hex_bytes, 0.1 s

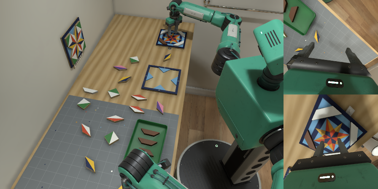R 216 917 1383, 0 100 -1, 85 0 52, 46. L -18 764 235, 0 100 0, 22 0 -97, 110. Base. Camera 975, 0 76 66, 100 1 0

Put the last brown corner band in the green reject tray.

7FF6F980180080080094A7FB800804800800800000800800800
